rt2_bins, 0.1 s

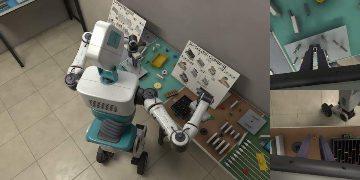R 67 -513 869, -14 13 -98, 68 73 0, 27. L 471 -15 849, 0 0 -100, -69 -73 0, 12. Base. Camera -597 -404 2150, 53 20 -82, 28 -96 -6

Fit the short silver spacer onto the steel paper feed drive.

0 128 128 128 128 128 128 201 128 128 128 128 128 128 201 128 128 128
